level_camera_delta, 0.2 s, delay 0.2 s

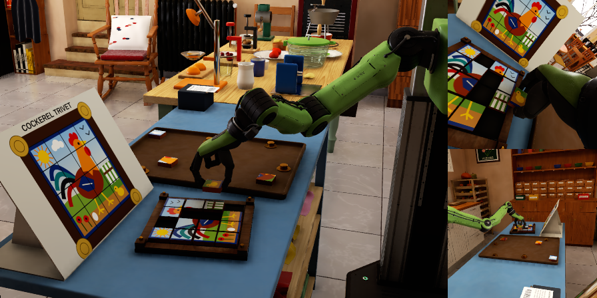R -22 538 1131, 0 100 -1, -98 0 22, 40, tips 15 18 124, 24 73 125, 6 73 125, -10 42 56. Base. Camera 605, 0 37 93, 100 -1 0

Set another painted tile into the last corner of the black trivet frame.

R498500500500500500485t501512498i499494499m500495499r500500501 B461498562
